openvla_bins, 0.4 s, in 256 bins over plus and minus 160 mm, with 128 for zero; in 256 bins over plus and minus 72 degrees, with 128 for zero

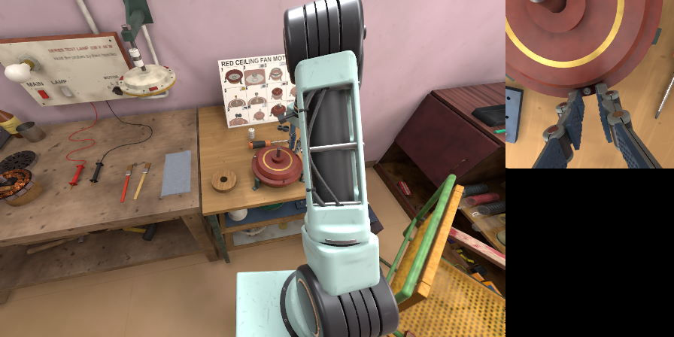R 168 -86 814, 0 63 77, -66 -58 48, 18. Base. Camera 670, 0 -62 -78

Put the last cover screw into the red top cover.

128 123 121 128 128 128 33 128 128 128
